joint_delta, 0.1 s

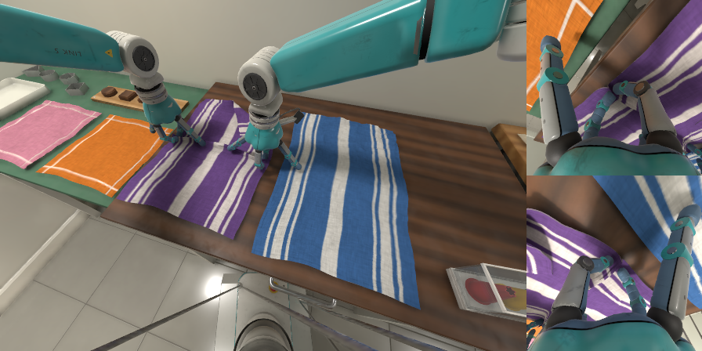R joints 64 3 -90 50 74 -63 -97, 443 -6 853, 0 0 -100, -94 33 0, 13, tips 0 -11 123, 92 0 112, 0 16 123, -95 0 109. L joints 56 26 -76 45 -103 63 11, 531 247 850, -1 -1 -100, 94 -33 0, 0, tips 0 7 120, 84 0 118, 0 -6 117, -85 0 117. Torso joints 631. Base. Head -1 56. Camera 147 -1 1213, 56 -1 -83, -1 -100 0

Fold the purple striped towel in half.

R496496499491502502494493t500504500i504500496m500496500r499500499 L500498500495501500497500t500477483i497500502m500529476r499500500 B500500500
